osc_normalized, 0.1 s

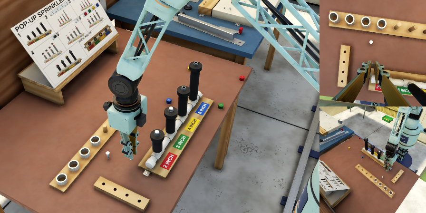R 741 137 75, 1 0 -100, 0 -100 0, 13. Camera 252 834 1109, 34 -64 -69, -88 -47 0

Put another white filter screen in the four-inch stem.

[-0.011, -0.081, 0.106, -0.004, 0.003, 0.007, 0.87]
